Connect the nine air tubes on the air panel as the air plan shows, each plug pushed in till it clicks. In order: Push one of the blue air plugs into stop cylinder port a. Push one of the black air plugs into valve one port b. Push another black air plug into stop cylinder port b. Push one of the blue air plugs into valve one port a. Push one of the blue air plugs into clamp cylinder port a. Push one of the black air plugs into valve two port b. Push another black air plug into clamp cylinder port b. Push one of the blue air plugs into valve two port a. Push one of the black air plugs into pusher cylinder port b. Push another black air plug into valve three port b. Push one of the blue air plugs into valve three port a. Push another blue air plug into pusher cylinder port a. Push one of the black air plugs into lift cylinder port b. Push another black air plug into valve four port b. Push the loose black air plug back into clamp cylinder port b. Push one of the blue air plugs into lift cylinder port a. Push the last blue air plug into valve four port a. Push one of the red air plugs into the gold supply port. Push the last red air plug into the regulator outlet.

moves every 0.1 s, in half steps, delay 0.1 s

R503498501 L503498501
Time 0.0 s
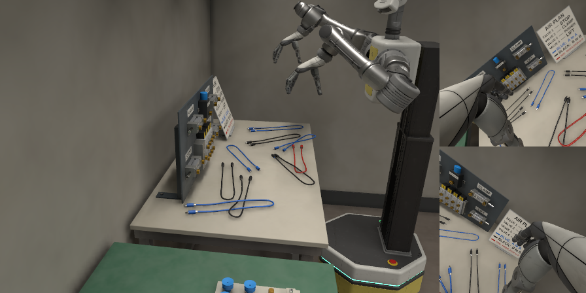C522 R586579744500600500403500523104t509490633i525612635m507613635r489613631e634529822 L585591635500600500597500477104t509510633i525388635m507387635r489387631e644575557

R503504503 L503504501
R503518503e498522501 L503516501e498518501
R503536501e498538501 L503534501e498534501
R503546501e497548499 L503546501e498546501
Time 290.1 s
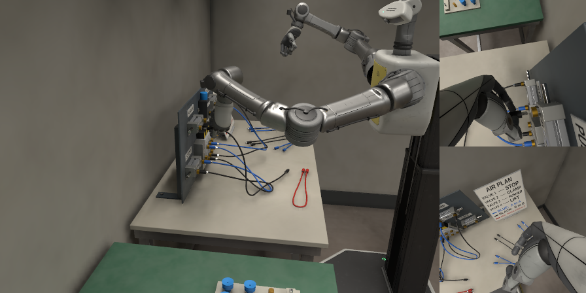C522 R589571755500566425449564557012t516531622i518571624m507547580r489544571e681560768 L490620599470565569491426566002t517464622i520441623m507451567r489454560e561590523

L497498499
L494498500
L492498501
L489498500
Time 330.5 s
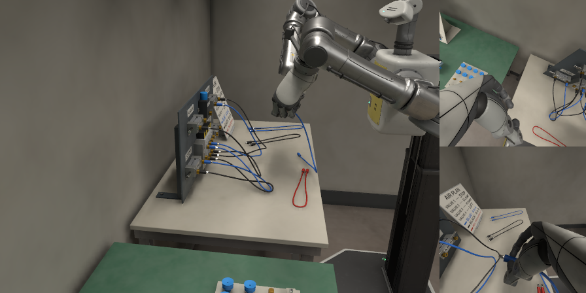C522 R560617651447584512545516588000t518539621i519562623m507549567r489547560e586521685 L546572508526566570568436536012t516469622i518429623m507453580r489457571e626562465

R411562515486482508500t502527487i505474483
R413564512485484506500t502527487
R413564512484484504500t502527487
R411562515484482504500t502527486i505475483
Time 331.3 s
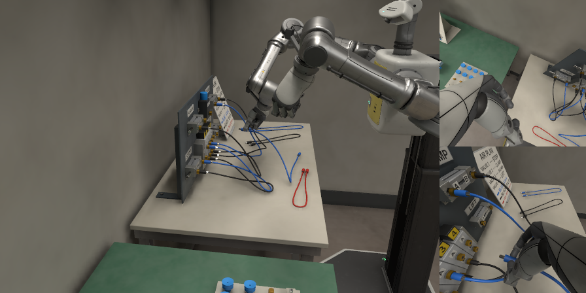C522 R520645655445581482523536591000t518539621i519561623m507549568r489547560e579543695 L546572508526567570568436536012t516469622i518429623m507453580r489457571e626562464

R420546516486486503500t502527487
R429538515489488504500t502527486
R444526511t502528486
R458518508496496501500t502528486
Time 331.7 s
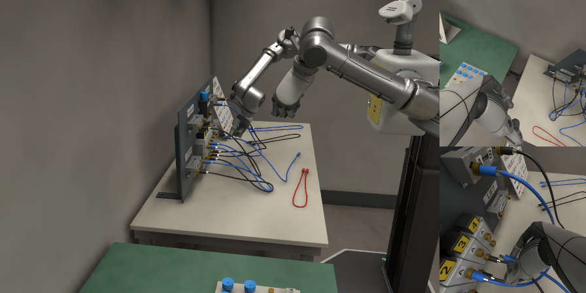C522 R506652657445579474517541590000t518539621i519561623m507549568r489547560e578554698 L546572508526567570568436536012t516469622i518429623m507453580r489457571e626563464

R474510506496498501500t502527487
R484506504t502527487
R493502503t502527487i505475484
Rt501522490i504480488m500500499r500500499
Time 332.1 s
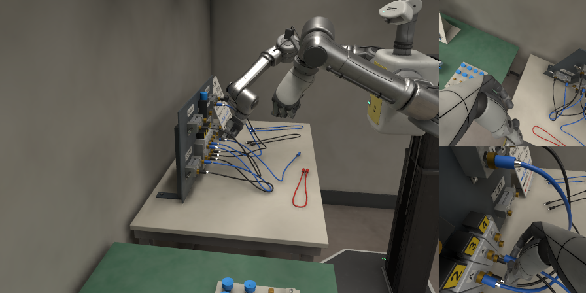C522 R502654658445579472516543589000t518539621i519561623m507549568r489547560e577557697 L546572508526566570568436536012t516469622i518429623m507453580r489457571e626563464

Rt500517493i503485492m500500498
Rt499512495i502488494m500500499
Rt499512495
Rt499513495i498489494m500500501
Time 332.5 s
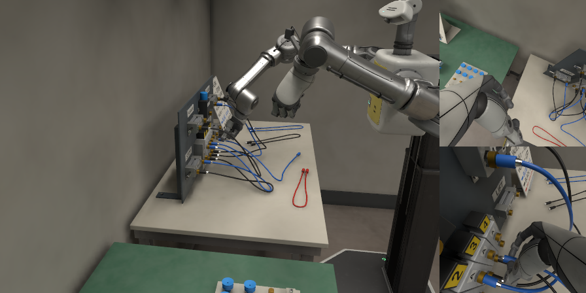C522 R502654657445579472516543589001t518539622i520562623m507549566r489547559e577557697 L546572508526566570568436536012t516469622i518429623m507453580r489457571e626562464

Rt500513495i501488494r500500501
Rt500513495
Rt499513495
Rt499513496
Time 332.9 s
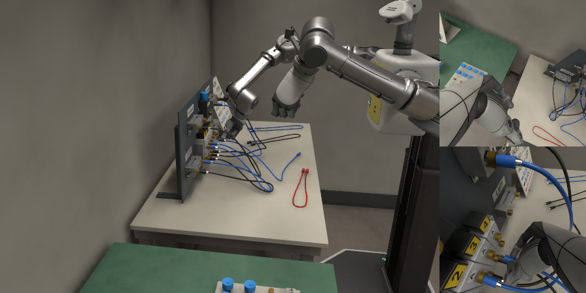C522 R502654658445579472516543589001t518539621i519562624m507549567r489547560e577557697 L546572508526567570568436536012t516469622i518429623m507453580r489457571e626562464

Rt500513496
Rt500513495
Rt500513495
Rt499513495
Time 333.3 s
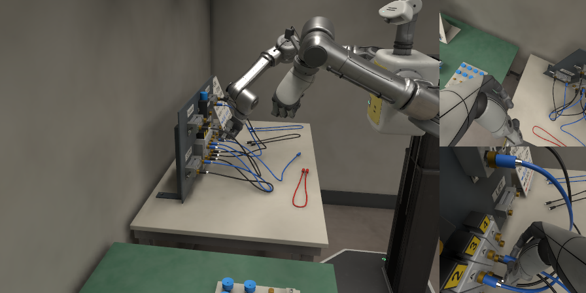C522 R502654658445579472516543589000t518539622i519562624m507549567r489547560e577557697 L546572508526567570568436536012t516469622i518429623m507453580r489457571e626562464

R499500503t499513495
R494502502t499513495
R490502502t499513495
R488502502t499513495
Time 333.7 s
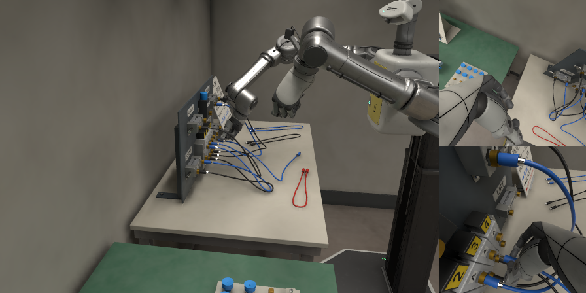C522 R500655658445579472516543589000t518539622i519562624m507549567r489547560e577558697 L546572508526567570568436536012t516469622i518429623m507453580r489457571e626562464

R490500502t499513495
R493500503t499513495
R495498504t499513495
R497498503t499513495
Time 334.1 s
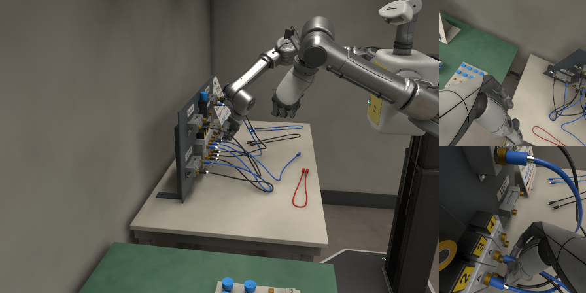C522 R498655658445579472516543589000t518539622i519562624m507549567r489547560e577560696 L546572508526567570568436536012t516469622i518429623m507453580r489457571e626562464

Rt499514495i502486493
R499498503t500517493i503483490r500499500
Rt501520492i504481489
Rt501523490i505478486
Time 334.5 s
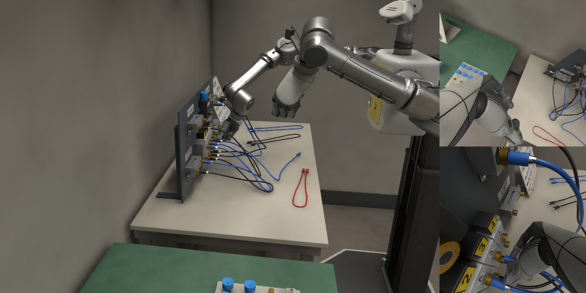C522 R498655658445579472516543589000t518539622i519562623m507549567r489547560e576560696 L546572508526566570568436536012t516469622i518429623m507453580r489457571e626562464

Rt501526487i505475483
Rt502528486i506474482
R500496504t502528486
R493494505t502528486i505475483
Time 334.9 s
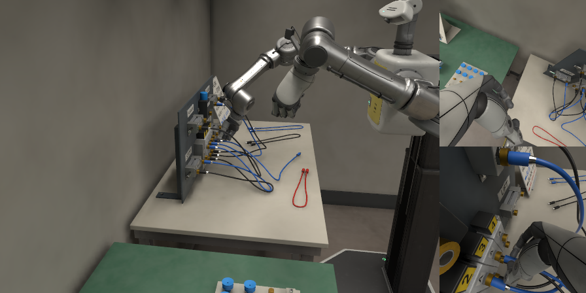C522 R497655658445579472516543589000t518539622i519561623m507549567r489546560e576560696 L546572508526567570568436536012t516469622i518429623m507453580r489457571e626562465

R490494506t501528486
R488496507t502528486
R486496508t501528486
R484496508t501528486
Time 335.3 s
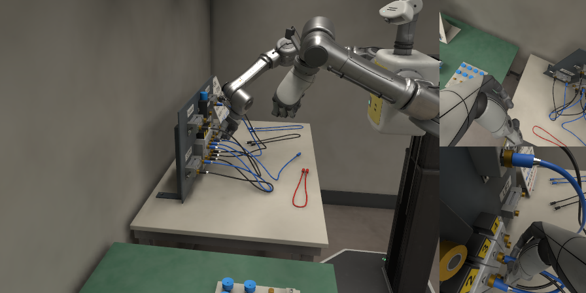C522 R496654658445579472516543589000t518539622i519561623m507549567r489546560e576561695 L547571508526567570568436536012t516469622i518429623m507453580r489457571e626562465

R483496506t501528486
Rt501528486
R491494505t501528486
Rt501528486
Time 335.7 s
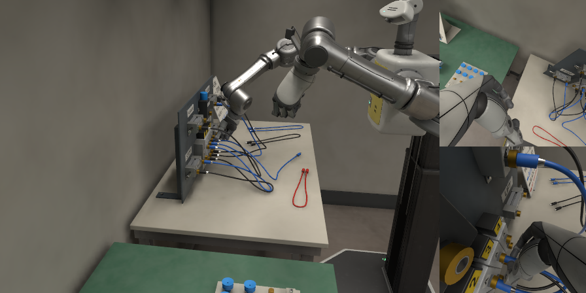C522 R495654658446579472516543589000t518539621i519561623m507549567r489546560e576562695 L547571508526567570568436536012t516469622i518429623m507453580r489457571e626562465

Rt501528486
Rt501523490i504479488 L501498504
R497496503t500509497i501491496 L505498513
R503498503t500499500i500499500 L508500527499504503500
R505498502i500501500 L514504548498508505500
Rt500499500 L520504567498510507500
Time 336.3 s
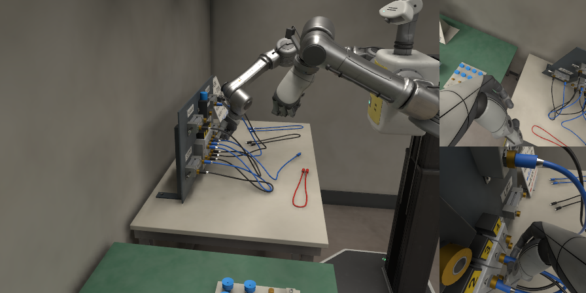C522 R495654659445579472516543589003t517536622i519562624m507549567r489546560e576561695 L547572513526568569570437535012t516469622i518429623m507453580r489457571e626563465

R504492500 L526508589499514509500
R507486502t500498500i500502500 L531512602499516509500
R510476505t499494500i499507499m500499503r500499503 L531516608497518510500e489488504
R516466507500498500500t499495500i499509499m500498507r500498506 L531518608497518510500e485482506
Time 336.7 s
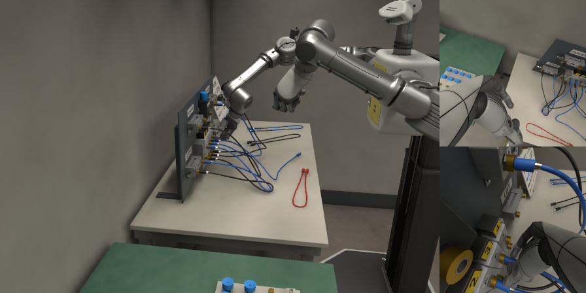C522 R496652659445579472516543589006t517534622i519565623m507549568r489546561e577559696 L552575533529571564577443528012t516469622i518429623m507453580r489457571e624563465

R519454510500496500500i499506500m500498509r500497507 L530522606500518511500e479486508
R521444511498496501500m500499508r500498507 L530524606500518511500e466496511
R524436512498494501500m499500506r500499505 L530528604500516511500
R528426517498492501500 L528530607502516510500
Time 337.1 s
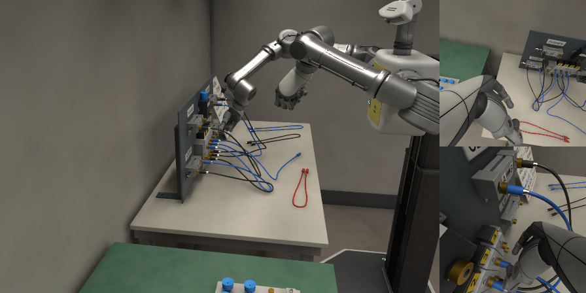C522 R500641661445578470512543589011t517531622i518571623m507547578r489543569e580550702 L558581555532574559584449518012t516469622i518429623m507453580r489457571e617561467

R535418523497490499500m500500502r500500502 L528532605502518512500
R538410526496488500500 L528534605502518512500
R542404531496488500500m500500501e548438557 L528536607502518510500
R546400536496486500500e555440558 L528538607500518511500
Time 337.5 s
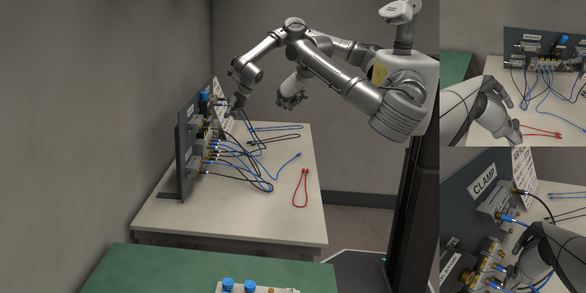C522 R507623665448577464505545589011t517531622i518571623m507547579r489543571e589536714 L564589576534576555589455507012t516469622i518429623m507453580r489457571e601569475

R547400538495486498500e560446561 L530538604501518513500
R547402540495486498500 L529540602502518512500
R549404543496486500500 L529544602502518510500
R550408545497486499500 L528546601502516510500
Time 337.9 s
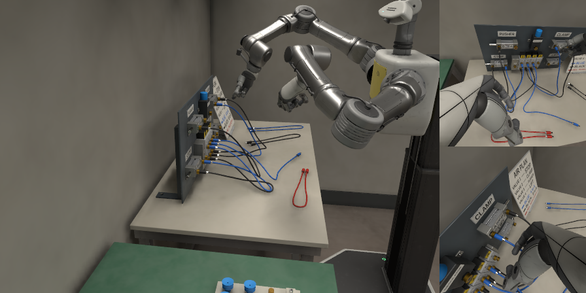C522 R517603673452576456497548588011t517531622i518571623m507547580r489543571e603526727 L569598597535579551592462494012t516469622i518429623m507453580r489457571e582578489

R548408548497484497500 L527546599502516512500
R549410550495484498500 L527548599504518511500
R552410551496486500500 L527548599504518511500
R552414553496486500500 L527552597504516511500
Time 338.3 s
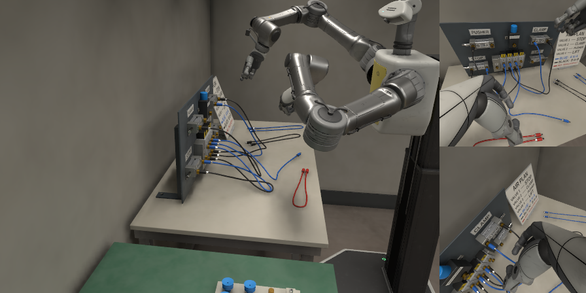C522 R527584683457575450488550586011t517531622i518571623m507547580r489543571e619521739 L574608617536580548593469482012t516469622i518429623m507453580r489457571e569587507

R552414553495486498500e575490544 L526554595504516511500
R554416556495484498500e573494538 L526556595504516511500
R554418556497484497500 L526556591504518511500
R555420560496486500500 L526558591504518511500
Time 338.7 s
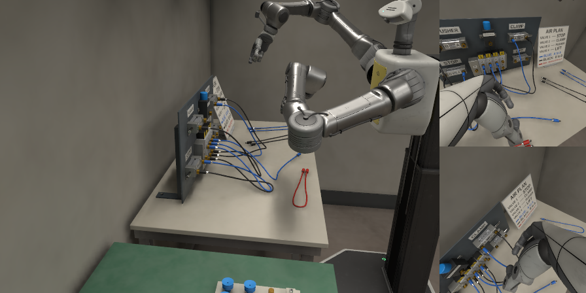C522 R538567694463574443479553582011t517531622i518571623m507547580r489543571e635520748 L579620637535582545592477469012t516469622i518429623m507453580r489457571e562597526

R557422559496486500500 L524562589504516511500
R558426561497486497500 L523564588506516510500
R559430565497486497500 L523566583506516510500
R560432567495484498500 L522570579506516510500e513558561
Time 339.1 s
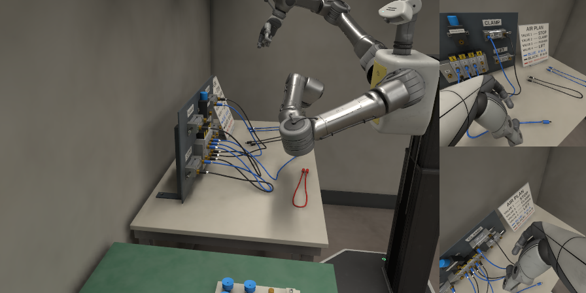C522 R550551708469572438472555578011t517531622i518571623m507547580r489543571e650522755 L584633656535583543589485457012t516469622i518429623m507453580r489457571e561607543

R561438569495484498500 L521574578507516508500
R562442571497486497500 L521578576507518508500
R563452574497486497500 L518580568508516510500
R566460575497486497500 L515584561508516510500
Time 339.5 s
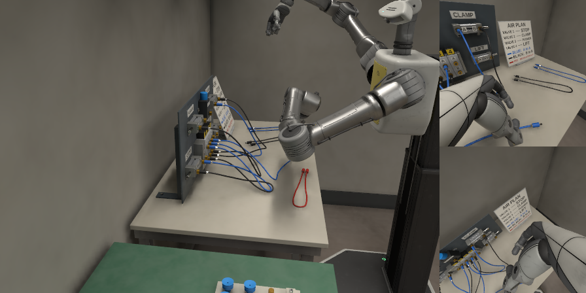C522 R563540723477570433465558573011t517531622i518571623m507547580r489543571e661526758 L588649672536583542583492445012t516469622i518429623m507453580r489457571e565617554

R567474579497486497500 L513584551507514508500
R567488579497484497500 L512582542507512506500
R564508578497484497500 L509574529507510506500
R560528573497486497500 L505564519506508504500
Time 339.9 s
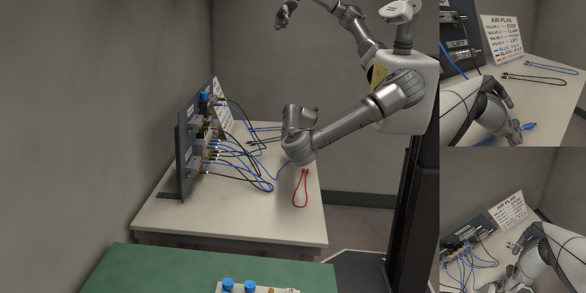C522 R577538740485569429458561567011t517531622i518571623m507547580r489543571e671531761 L591666682536583542578498437012t516469622i518429623m507453580r489457571e569625560

R554552563497486497500 L502548510503504503500e517526506
R545570551499486498500 L502530506501502502500e512520504
R534586538499486498500 L503514501
R523594527497488497500
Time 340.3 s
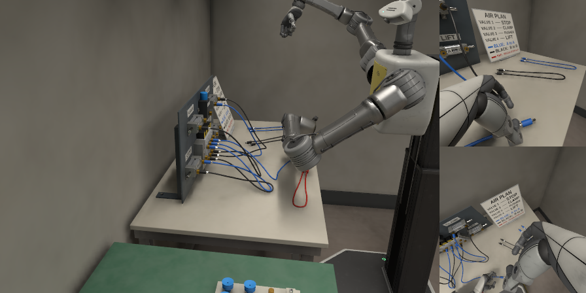C522 R588554752495567426452563561011t517531622i518571623m507547580r489543571e682538763 L591673684536583542576500435012t516469622i518429623m507453580r489457571e572629561

R516592520497490497500
R511580511499492498500
R506558504500494500500
R504538500500496500500
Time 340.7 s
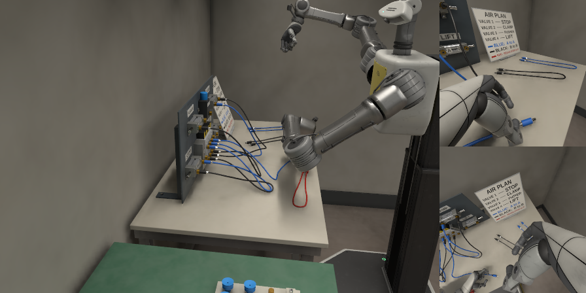C522 R589569755500566425450565557011t517531622i518571623m507547580r489543571e686541763 L591674684536583542576500435012t516469622i518429623m507453580r489457571e572629561

R504518499
hold
hold
hold
hold
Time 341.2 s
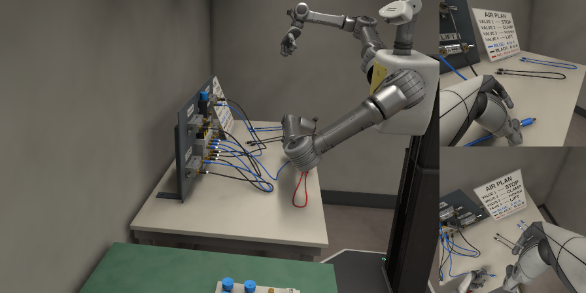C522 R590571755500566425449565557011t517531622i518571623m507547580r489543571e687541763 L591674684536583542576500435012t516469622i518429623m507453580r489457571e572629561

hold
R502496493 L499498498
hold
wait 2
L508508503
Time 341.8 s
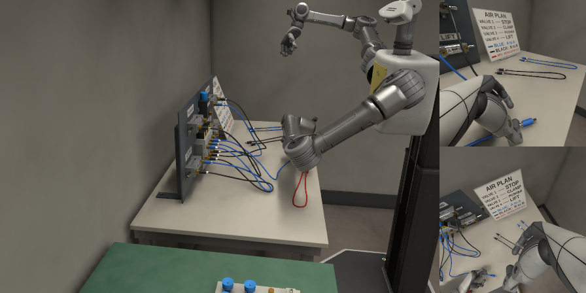C522 R589571754500566425449565557011t517531622i518571623m507547580r489543571e687541763 L591674684536583542576500435012t516469622i518429623m507453580r489457571e572629561

L515520511
L522532519503498501500
L524538523503496501500
L520536518500496500500
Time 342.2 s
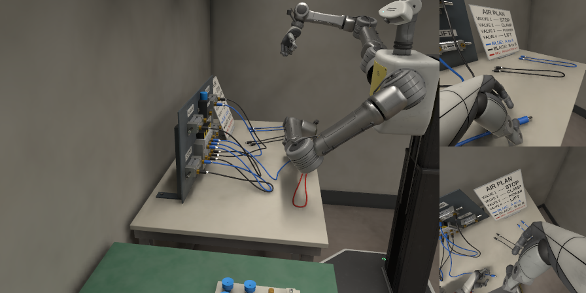C522 R590571754500566425449565557011t517531622i518571623m507547580r489543571e687541763 L595681689535583543577500436012t516469622i518429623m507453580r489457571e576634564

L512528508
L507522502
L504520500
L503516501
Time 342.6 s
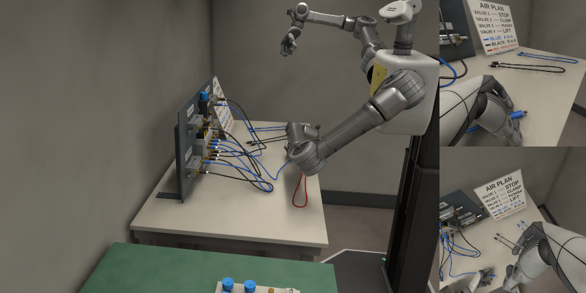C522 R589571754500566425449565557011t517531622i518571623m507547580r489543571e687541763 L596685689535583543578500437012t516469622i518429623m507453580r489457571e578636566

L503510501
L502506499
hold
Lt500499501i500501501
Lt500496501i500504501
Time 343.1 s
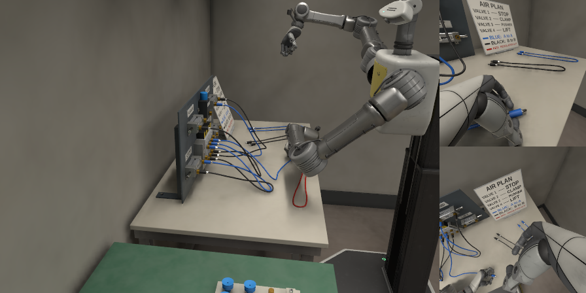C522 R590571754500566425449565557011t517531622i518571623m507547580r489543571e687541763 L596686690535583543577500437011t517469622i518430623m507453580r489457571e579637566

hold
Lt500496500i500505500
Lt500496500i500505500
Lt501496500
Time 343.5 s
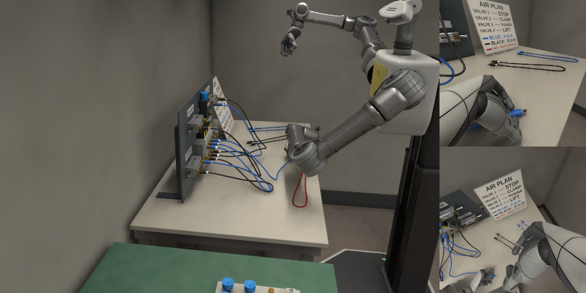C522 R590571754500566425449565557011t517531622i518571623m507547580r489543571e687541763 L596686690535583543577500437005t517465622i518435623m507453580r489457571e579637566

Li500504501
Lt499500500i500501500
Lt500497499i501504498m500500498r500500499
Lt500493497i501507496m500500496r500500497
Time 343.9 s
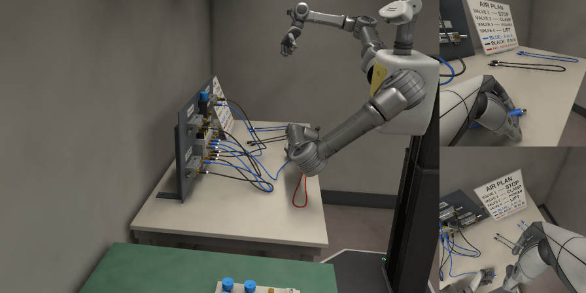C522 R589571754500566425449565557011t517531622i518571623m507547580r489543571e687541763 L596686690535583543578500437003t517463622i519436623m507453580r489457571e579637566

L502504495t500491497i501508496
Lt500492498m500500497r500500497
Lt500492498m500500497r500500497
Lt500493498m500500497r500500497
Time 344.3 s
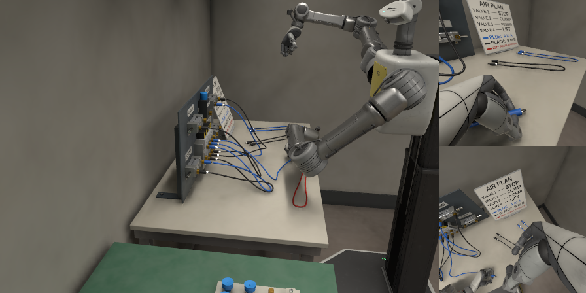C522 R590571754500566425449565557011t517531622i518571623m507547580r489543571e687541763 L596687690535583543578500437001t518462621i519437623m507453575r489457567e579637566

Lt500493498m500500497r500500497
Lt501490497i502510495m500500497r500499497
L499500498t502481493i504518490m500500497
L499498496t502474489i505524485m500500497r500499498
L499490496500498500500t502474488m500499497r500499498
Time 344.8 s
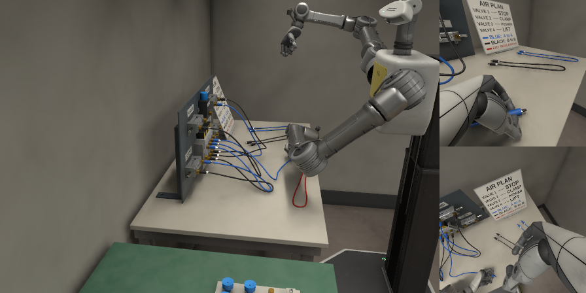C522 R589571754500566425449565557011t517531622i518571623m507547580r489543571e687541763 L596687690535583543578500437000t518461621i519438622m507453570r489456563e579637566

L500478496500496500500t502479491i505521488r500499498
L500464496500494500500t501485494i503516492m500499497r500499497
L500454494500490500500t500490497i502511495r500499498
L496440489499482498500t500490497r500499499
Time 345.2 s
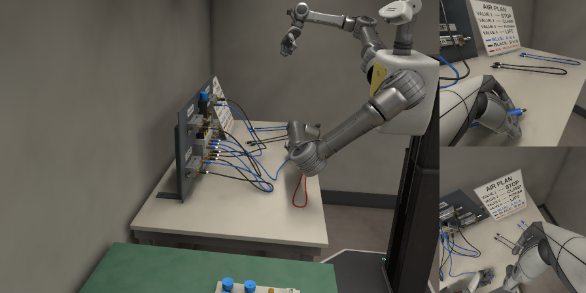C522 R589571754500566425449565557011t517531622i518571623m507547580r489543571e687541763 L596680689533583545580500441000t518461621i519437623m507451567r489454560e578636566

L492426484497474497500t501488496i502513494e504504505
L486414480496468495500t501485494i503516492m500500501
L481406473496462495500t502482492i504518489e483478517
L474406465495458493500t502479491i504521488e463450521
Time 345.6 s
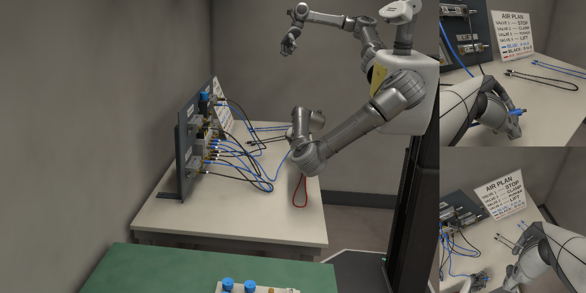C522 R590571754500566425449565557011t517531622i518571623m507547580r489543571e687541763 L592663685526583550592496460000t518461621i519438623m507451567r489454560e577635567

L467406459495456491500t502476489i505523485e448428522
L460408453495456491500t503474488i506525484e455436517
L454414447495456491500t502474488e459436510
L450422442496456491500t503474488e449416500
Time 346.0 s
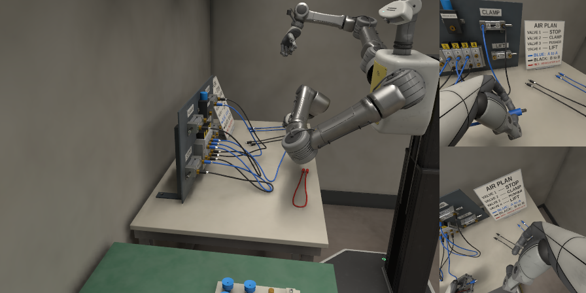C522 R589571754500566425449565557011t517531622i518571623m507547580r489543571e687541763 L582643675513583554599488495000t518461621i519438623m507451568r489454560e568622569

L445426440496456491500t503474488e441392493
L439432438496456491500t503474488e445382485
L436436435496456491500t503474488e452376476
L434442433499456492500t503474488e461380466
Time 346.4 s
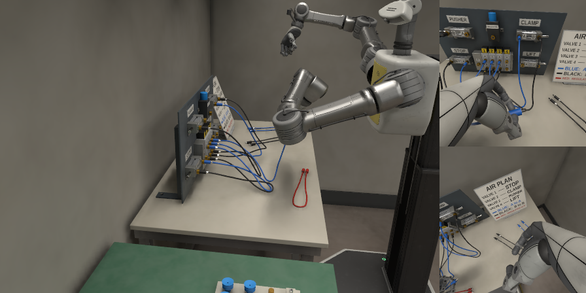C522 R589571754500566425449565557011t517531622i518571623m507547580r489543571e687541763 L570631664503583556596482522000t518461621i519438623m507451568r489454560e557600565

L429446433501456491500t503474488e472384460
L427452432501456491500t503474488e480388454
L424458431500456489500t503474488e490410452
Re494500500 L420462432503456490500t503474487e497438452
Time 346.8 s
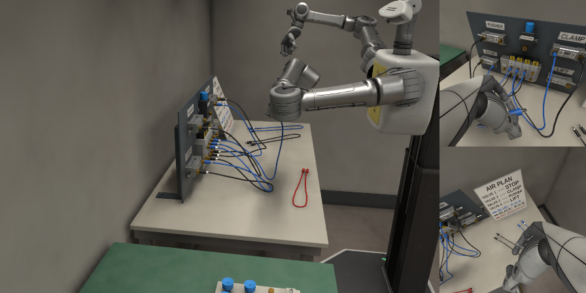C522 R589571754500566425449565557011t517531622i518571623m507547580r489543571e687540763 L554621650490582556583475550000t518460621i519438623m507451568r489454560e553578555

L418468433503456490500t503474487e498442451
L417472435503456492500t503475488e501460457
L414474439504456494500t502475488e503476464
L413482441506456493500t502475488
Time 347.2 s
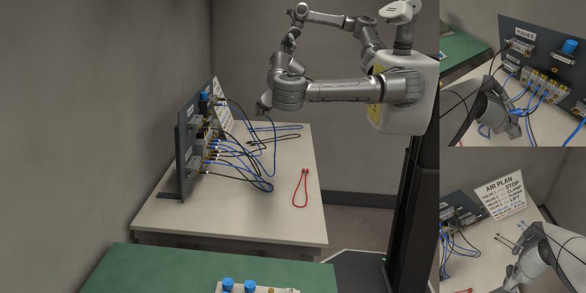C522 R589571754500566425449565557011t517531622i518571623m507547580r489543571e687541763 L534615635476581553558468575000t518461621i519438623m507451568r489454560e553570545

L411488442506456493500t502474488
L410494449507458495500t502474488
L408500456507458495500t502474488
L414506465507462497500t502475488
